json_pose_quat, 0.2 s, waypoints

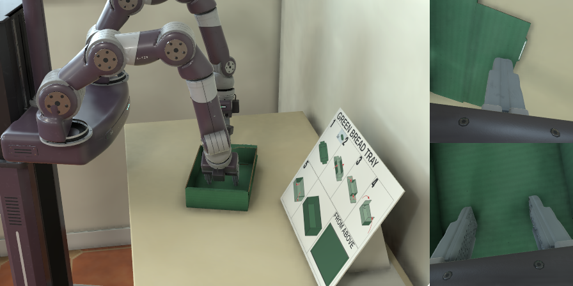R 429 -1 20, 1 56 -83, 100 -1 0, 64. L 409 236 35, 5 -17 -98, -6 98 -17, 0. Base. Camera 635 -1638 980, -12 88 -46, 99 13 -1
{"right": {"position": [0.429, -0.001, 0.020], "rotation": [0.205, -0.678, -0.674, -0.208], "gripper": 0.064}, "left": {"position": [0.409, 0.236, 0.035], "rotation": [0.024, -0.034, 0.995, -0.086], "gripper": 0.000}, "base": [0.000, 0.000, 0.000]}

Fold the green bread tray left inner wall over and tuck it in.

{"right": {"position": [0.429, -0.001, 0.014], "rotation": [0.199, -0.675, -0.679, -0.208]}, "left": {"position": [0.424, 0.264, 0.033], "rotation": [0.028, -0.050, 0.998, -0.025]}, "base": [0.001, 0.000, 0.000]}
